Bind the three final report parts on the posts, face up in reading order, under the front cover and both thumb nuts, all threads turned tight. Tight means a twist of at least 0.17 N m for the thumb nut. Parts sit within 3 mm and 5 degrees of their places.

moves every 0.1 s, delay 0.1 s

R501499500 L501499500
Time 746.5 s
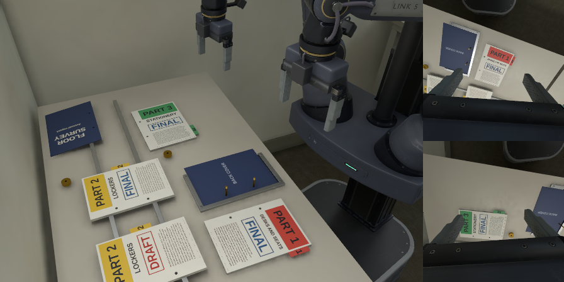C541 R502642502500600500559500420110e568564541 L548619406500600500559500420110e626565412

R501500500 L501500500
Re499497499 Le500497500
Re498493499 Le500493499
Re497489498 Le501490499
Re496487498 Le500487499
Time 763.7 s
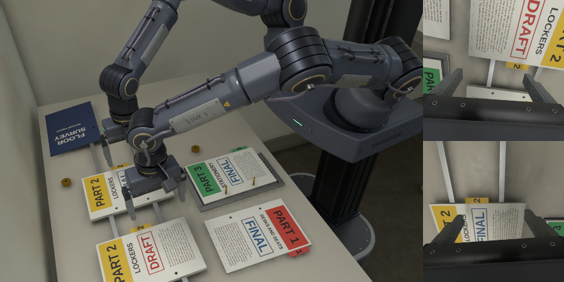C541 R445680440500600500590500544110e486581496 L466681397500600500410500456110e539585399

B519504479
hold
hold
hold
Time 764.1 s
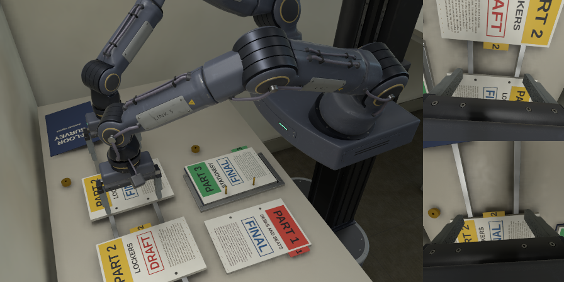C541 R437680444500600500592500539110e478580498 L456680400500600500408500461110e525583397

hold
hold
hold
hold
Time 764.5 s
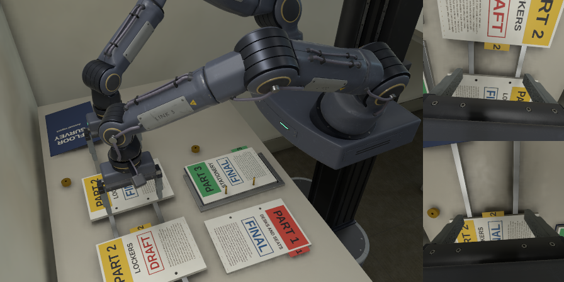C541 R437680444500600500592500539110e479581498 L456680400500600500408500461110e525584397

R500511501 L500511500
R499521500 L499521500
R499517500 L499516500
L500504500
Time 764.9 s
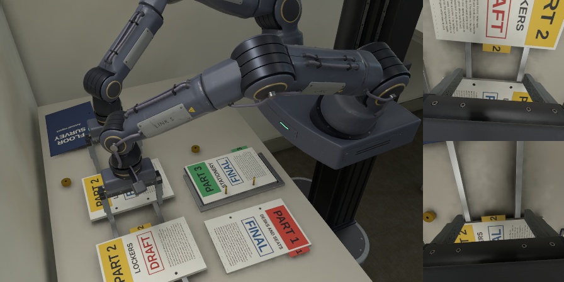C541 R437686444500600500592500539110e478584497 L455686400500600500408500461110e524587397

hold
hold
R501504501 L501504502
R501510500 L500509503
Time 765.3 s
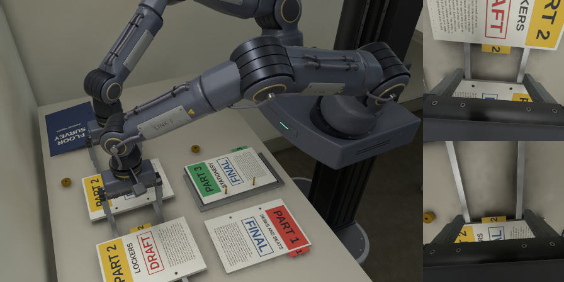C541 R437686444500600500592500539110e477585497 L455686400500600500408500461110e523588397

R502511499500501500500 L500511504
R502509497 L499509504
R503504495 L499504505
R503501494 L499501506
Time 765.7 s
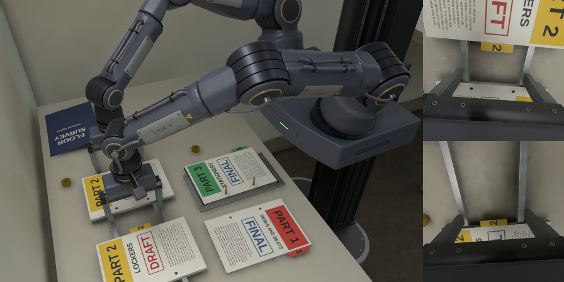C541 R437690443500600500592500538110e477587495 L455691401500600500408500461110e522591398

R503499494 L498499507
R504499494 L498499507
hold
R504499495
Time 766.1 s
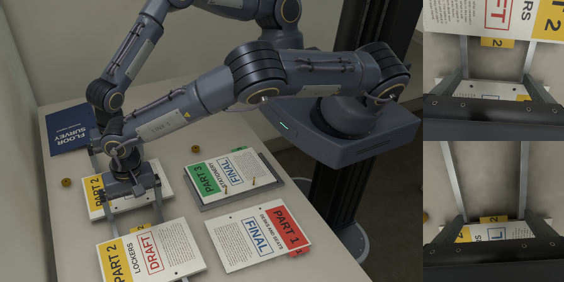C541 R438690441500600501592500538110e477588494 L454691403500600499408500461110e521591399

hold
hold
R504494496 L499493506
R504487496 L499487506
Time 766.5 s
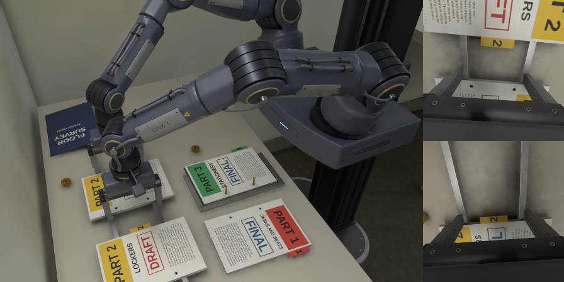C541 R438690441499600501592500538110e478588493 L454691403501600499408500462110e521591399

R504478496 L499478506
R506474498 L501474508
R513475507 L508475517
R522479518 L517479528
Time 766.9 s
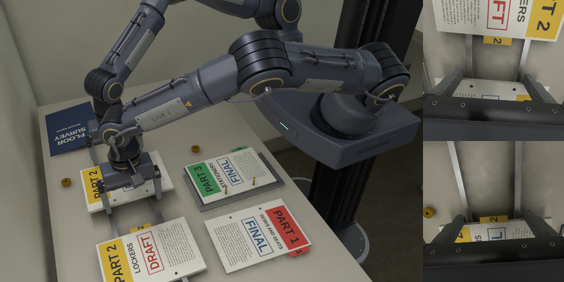C541 R438682442499600501592500538110e479584495 L455683403501600498408500462110e523586399

R530486529 L525486539502500501500
R535492535 L530492546
R537495538499499499500 L533496549
R537496538 L533496549
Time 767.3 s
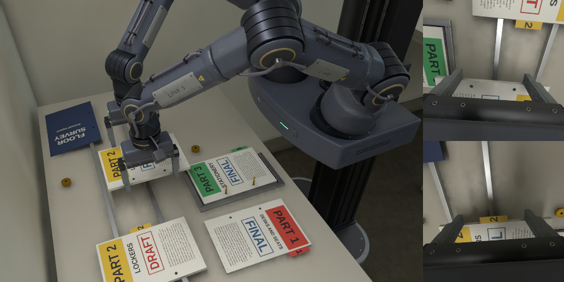C541 R448678454499600501592501538110e482570505 L464678415500600499408500462110e527575402

R533497532 L529496543
R528497525 L523496535502500501500
R521497517 L517497528
R516497511 L512497521
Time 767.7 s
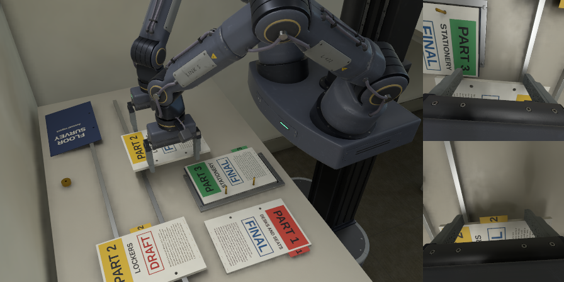C541 R462677471499600501592501539110e487559514 L478678432501600499408500461110e530566408

R510498504 L506498515
R506498499
hold
hold
hold
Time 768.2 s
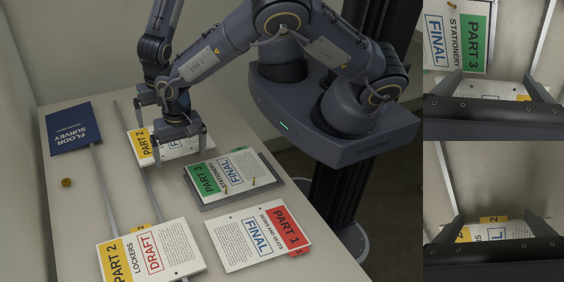C541 R464677474499600502592500539110e489557516 L480678436501600499408501461110e530564410

B494506500
B485516500
R505497494499500500500 B475527499
B467536499
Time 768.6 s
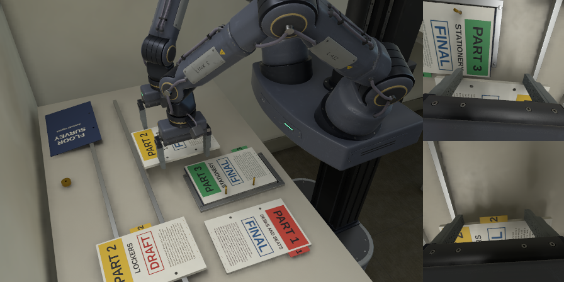C541 R469677472499600502592500539110e493557515 L485678434501600499408501461110e534564409

R505498494 B462540499
B460542500
B461541500
B467536499
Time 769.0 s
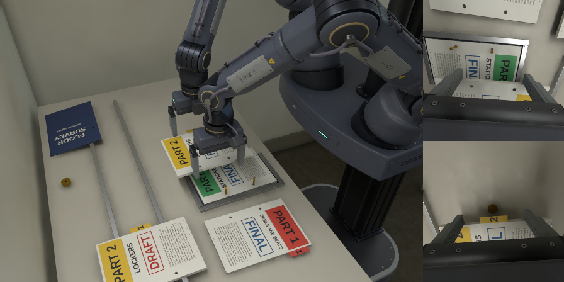C541 R492677464499600502592500538110e514557507 L508678425501600499408501461110e555564400

B475527499
B484517500
hold
hold
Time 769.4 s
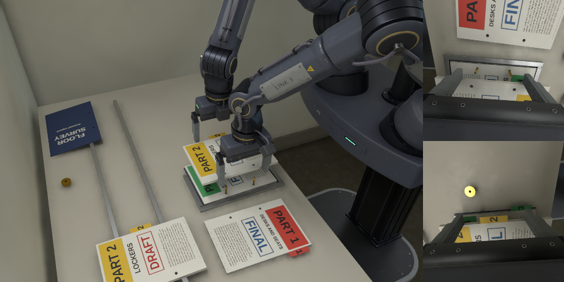C541 R505677458499600502592500538110e529557500 L521678419501600499408500462110e570565394

hold
hold
hold
hold
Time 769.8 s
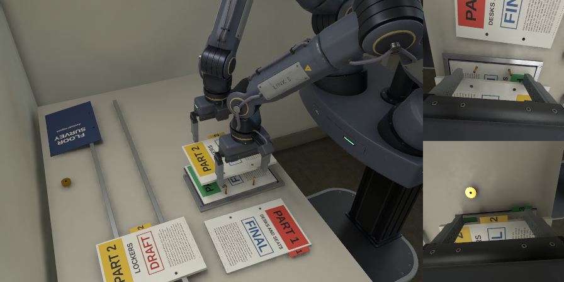C541 R504677459499600502592500538110e529557500 L520678420501600499408501462110e570564394

hold
R504502491 L500501502
R506506488498499500500 L503505498
R506510488 L503509498502499502500
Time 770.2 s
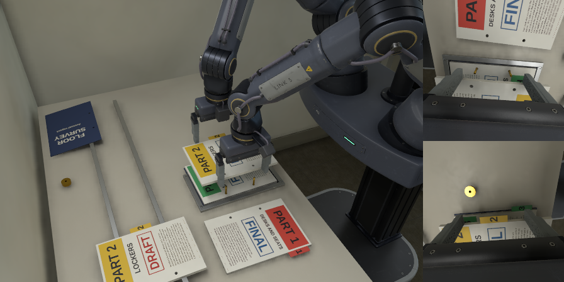C541 R505678458499600502592500538110e529557500 L521678419501600499408501461110e570565394

R505511491 L501511501
R504510494 L499510504
R503508495 L499508505
R503507495 L499507505
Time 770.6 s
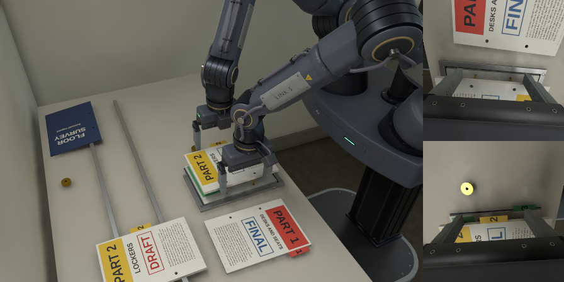C541 R505683456499600502592501539110e527560496 L522683418500600500408500461110e569567393

R503508495 L499508505
R503511495 L498511505
R503514495 L498513505
R503512495 L498511505
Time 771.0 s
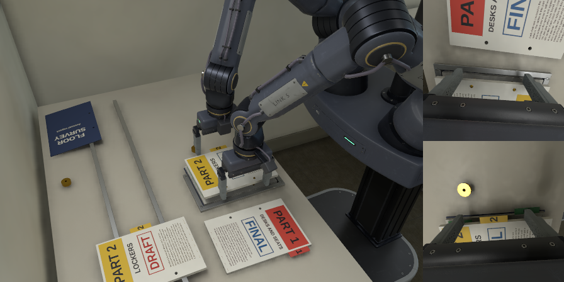C541 R505687456499600502592501539110e526563494 L522688417500600500408500461110e567569393

R503508495 L498508505
R503503495
hold
hold
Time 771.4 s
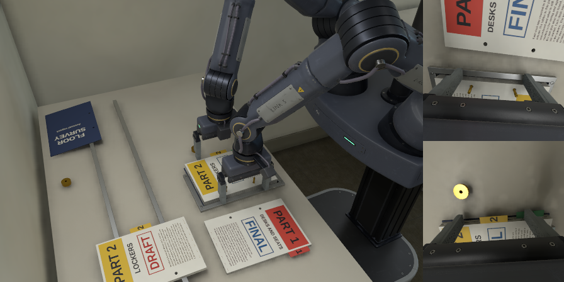C541 R505691456499600502592501539110e524565492 L522691417500600500408500461110e565572394

R502499498 L499498503
R501499500 L500498501
R500498502 L502498498501500501500
R499497505 L503497496
R498492506 L504492494
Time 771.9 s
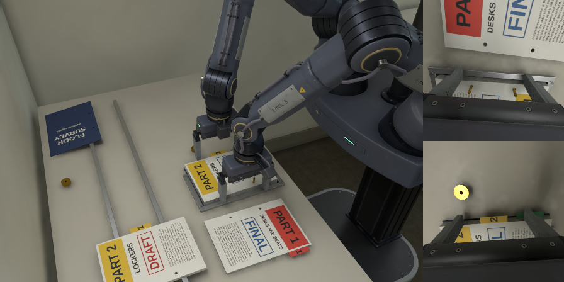C541 R505691456499600501592501539110e524565493 L522691417499600500408500461110e565571393

R498487506 L503487494
R500490504 L502490497
hold
L501499500
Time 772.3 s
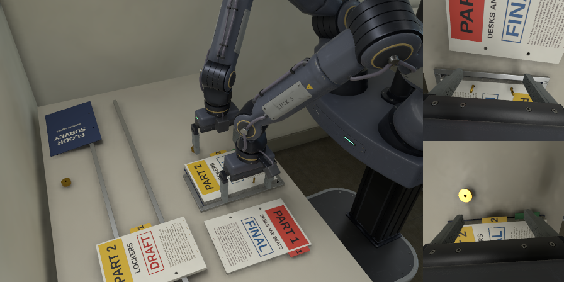C541 R504687458499600500592501539110e525563497 L523688415499600501408500461110e568569391

hold
R501499500
hold
R501495500500500500460 L501495500500500500460
R501487500500500500460 L501487500500501500460
R507482497500506500460 L498481492500506500460
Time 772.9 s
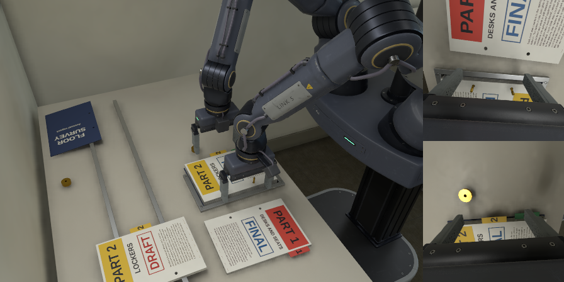C541 R504687458499600500592501539110e525563497 L523687415499600501408500461110e568568391

R517482491500516500500 L494482478500515500500
R530487481500526500500 L488487463500526500460
R542494472500535500463 L482494453500536500469
R548499466500539500500 L478498452500539500500
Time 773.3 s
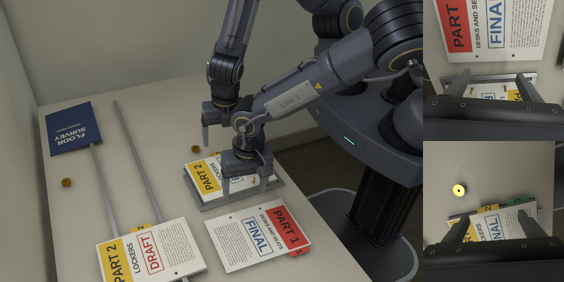C541 R511680454499600500598501518080e531557494 L520680406500600501402500482074e573568384

R549500462500540499500 L476500456500540500500
R547499459499538499500 L477500465499538500500
R544499457499536500500 L478499473499536501500
R542499455500534500500 L479499479500534501500
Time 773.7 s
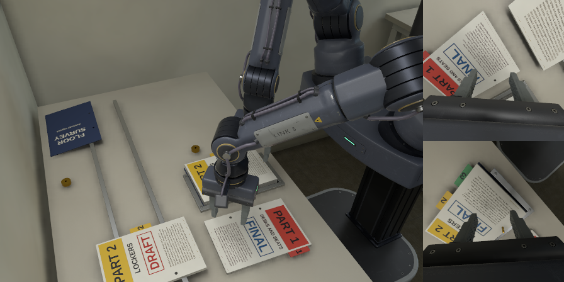C541 R531680438500600500592500462058e545554476 L510680388501600501408500538058e574578373

R539499452500533500500 L481499482500533500500
R536500450499531500500 L483500487499532500500
R534501447499531500500 L485501491499532501500
R528506453499527500500 L490506495500527501500
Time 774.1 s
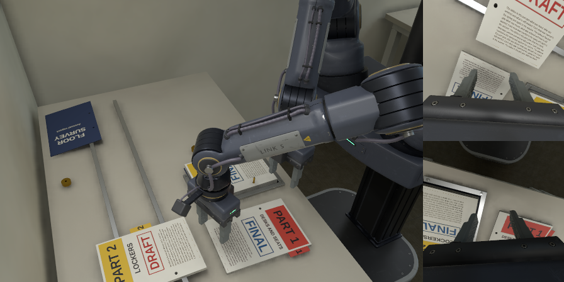C541 R548680417500600501563501423058e562556459 L501680379501600500437500578058e571587371

R521514462499521500500 L493514498500521500500
R512520477499513500500 L496519500499513500500
R504521491 L498520502
R501516499 L500515501
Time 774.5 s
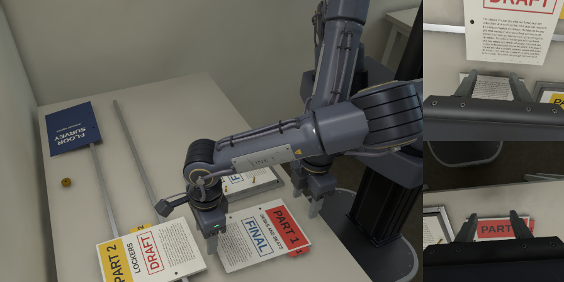C541 R557685401500600500536501407058e572565447 L498685378501600500464500593058e568593371

L501507501
hold
R500499501500500500500
hold
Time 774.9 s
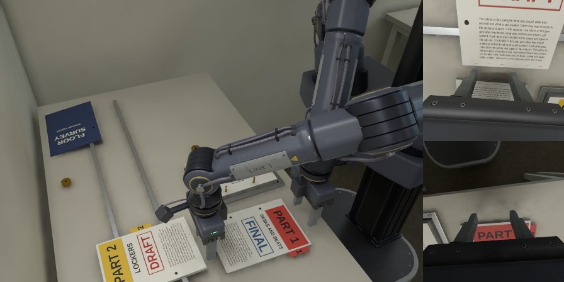C541 R557689400500600500535500406058e571568445 L498690378500600500465501594058e567596371

hold
R500505501 L501504500
R499510500 L502509500
R497512500 L504511501
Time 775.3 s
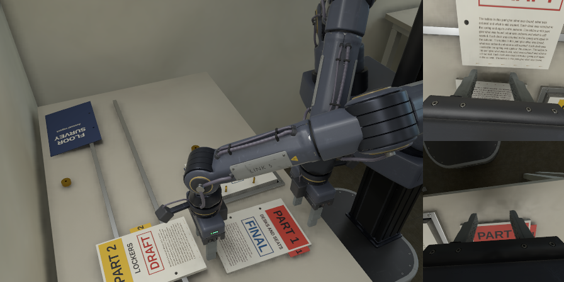C541 R557690400500600500535500406058e571568445 L498690378500600500465501594058e567596371

R496509499 L505508502
R496505499 L505504503
R495501499 L505501503
R494499499 L507499503
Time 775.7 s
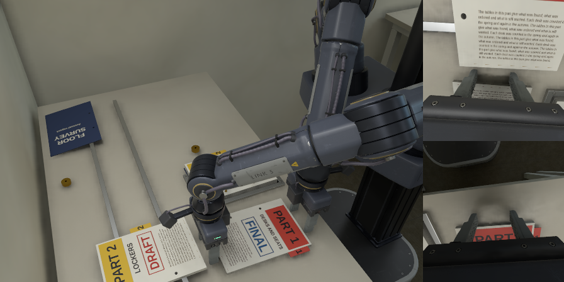C541 R555694399500600500535500406058e570572443 L499694378500600500465500594058e567597370

R493499499 L508499503
R495499499 L506499503501500500500
hold
R495499499499500501500
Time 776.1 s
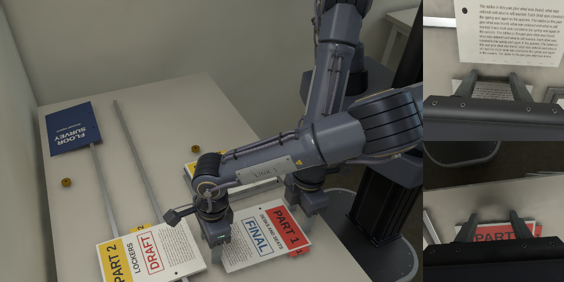C541 R554694399501600501536500407058e568572443 L501694378499600499464500593058e569596369

L506501504
R495498499 L506500504
R495493499 L506495504
R494486499 L505488504
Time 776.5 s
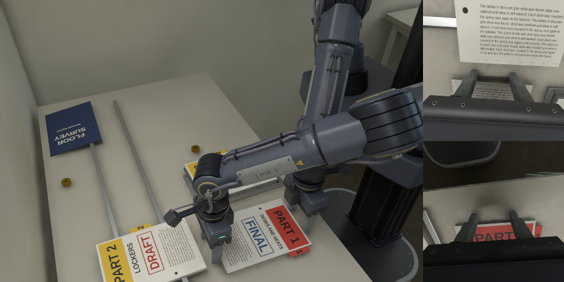C541 R554694399501600501536500407058e568573443 L501694378498600499464500593058e569595369

R494477499 L505479504
R494472500499499502500 L506474504501500498500
R491470507499495502500 L506473502501495498500
R488473516498489501500 L508476502501489498500e506488498
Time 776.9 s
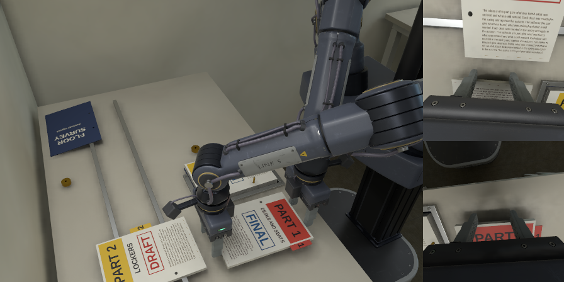C541 R554687399501600501536501407058e569567446 L501686378498600500464500593058e571590369

R483482525498483501500 L509484502501483498500
R478489531498478502500 L511491501501478498500
R476494533498476502500 L513497503501477498500
R475495532498476502500 L515498504501476498500
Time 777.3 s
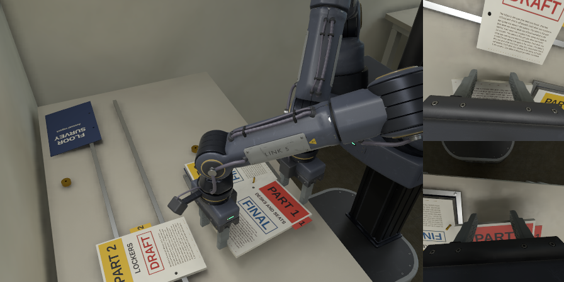C541 R549680410501600501557500418058e563559455 L502679377498600499443499582058e573585369

R473496530499476502500 L516499507501476498500
R472497528499476501500 L517499508501476498500
R471497526498476501500 L518499510502476499500
R471497524498476502500 L518499512502476499500
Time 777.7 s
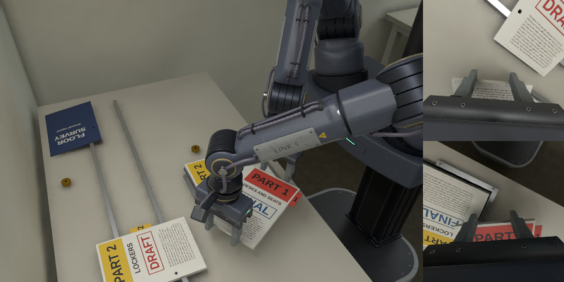C541 R540679424501600502583500444058e552556466 L507678376498600498417500556058e576580369

R471497521498476502500 L519499515502477499500
R470497520498476501500 L519499517501476499500
R470497517498476501500 L519499519501477499500
R470497515498476502500 L519498521502476499500
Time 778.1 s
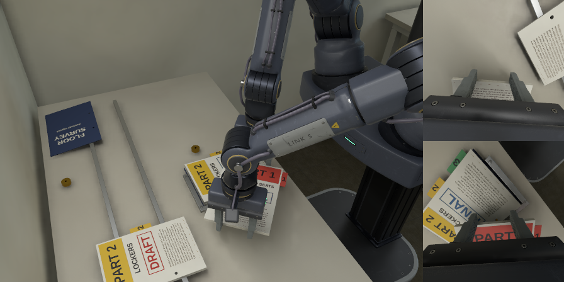C541 R528679435501600501597499477058e542555477 L514678379498600498403499523058e578574371

R471497512498476502500 L519498522502476499500
R471497511498476501500 L518498525502476499500
R472498509498476501500 L517498527502476500500
R473498507498476501500 L517498529501476500500
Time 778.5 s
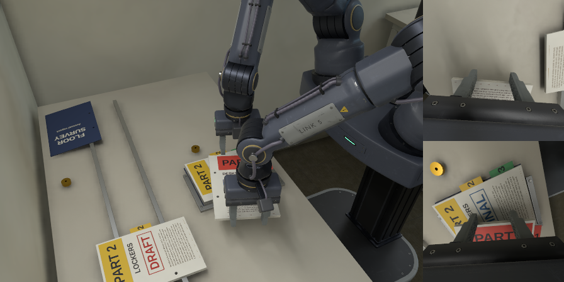C541 R516679443501600501599499512058e533557487 L522678386499600499401499487058e580567375

R474497504498475501500 L516498530501476500500
R475497502498475501500 L515498532502476501500
R477498501499475501500 L514498534502476501500
R479498499499476500500 L512498535502476500500
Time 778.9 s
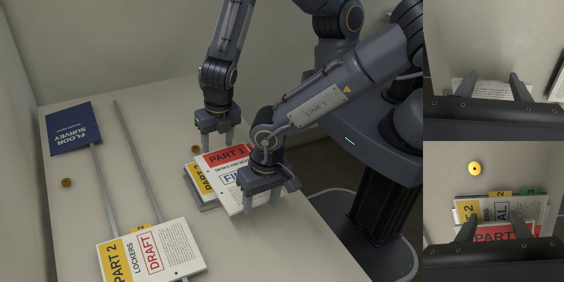C541 R503678447500600501589500547058e527561494 L530678396499600498412499453058e580561382

R480498498499475500500 L510497537501476501500e495492522
R481498497498475500500 L508497538501475501500e495492524
R484498495498475500500 L507497539502476501500
R486499494499475500500 L505498540502476502500
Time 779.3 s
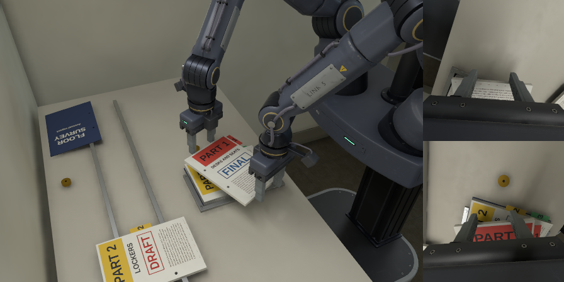C541 R493678448499600501567500575058e522566499 L536678409500600498434499425058e578556392

R488499493499475500500 L503498540501476502500
R490498492499475499500 L501497541501475502500
R493499492499475499500 L499497542501475502500
R495499492500475499500 L497498542501475502500
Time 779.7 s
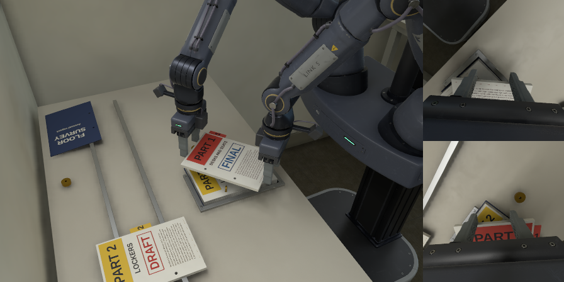C541 R485678446498600500536501593058e518572500 L539678425500600498464499407058e576553406

R497499492500475499500 L494498542501475502500
R499499492500475499500 L492498541501476502500
R502499492500475499500 L489498541501475502500
R504499493500475499500 L488498540501475503500
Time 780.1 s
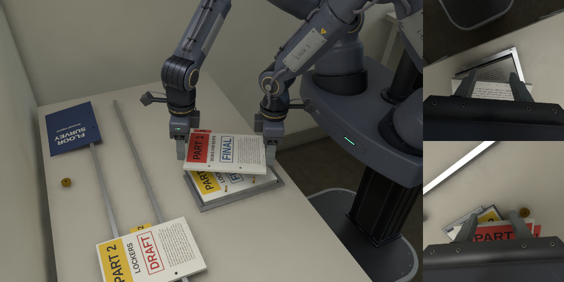C541 R481677443498600499501501600058e516576501 L539678442501600498499498400058e574553422

R506500494500478498500 L487497534501478503500
R507501496501482498500 L487497528501482502500
R507500498501486499500 L488498520501486502500
R508500499501490499500 L490498514500490503500
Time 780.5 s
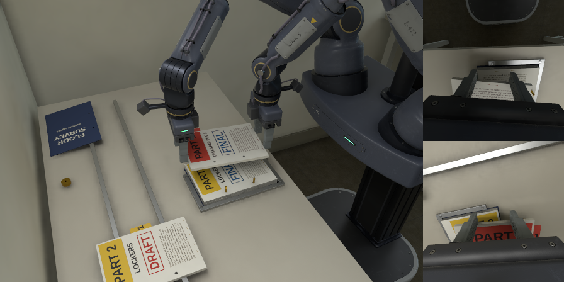C541 R481677440498600499470501595058e514578500 L535678457501600499530499405058e574555434

R507500500501494498500
R507500501 L494498501500498502500
hold
hold
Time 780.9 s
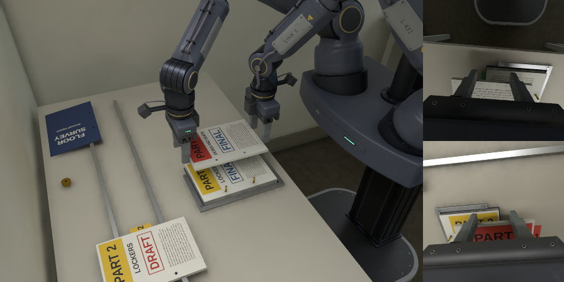C541 R481677440498600499462500592058e514579500 L534678461501600499538499408058e574556438

R509501497 L498498493
R511501491 L500498487
R514502483 L502499480500499502500
R516504479 L504501476
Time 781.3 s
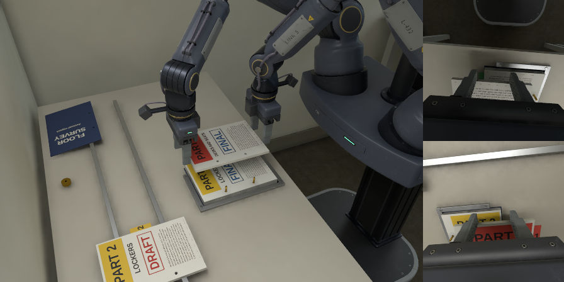C541 R482677438498600499462500592058e514579499 L535678460501600499538499408058e574555437

R517507477502498498500 L505503475501499502500
R516509479 L504505476501499501500
R514511485 L502507482
R511511492501499498500 L499509488
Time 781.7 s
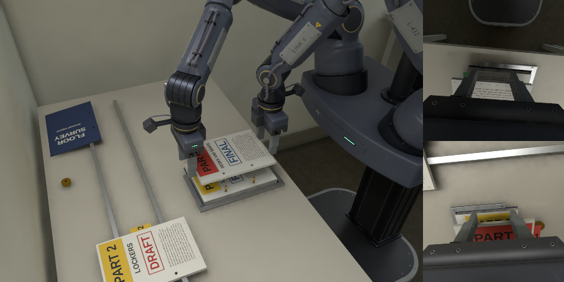C541 R486680428498600500461500592058e515582491 L539680450501600501539500408058e574554431

R508510497 L497508494
R507510500 L496507496
R507509501 L495507498
R507509502 L495507498
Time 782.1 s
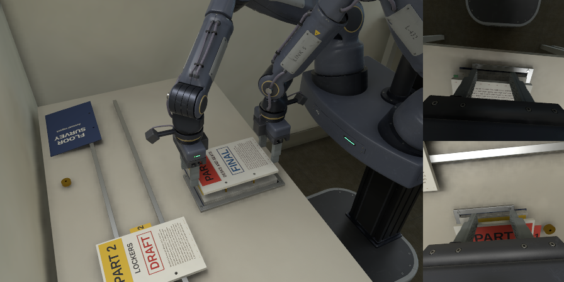C541 R487684426498600500461500592058e515585488 L540684448502600501539500408058e572556430

R506510502 L495508498
R506510502 L495508498
R507508502 L495506498
R507506502 L495504499
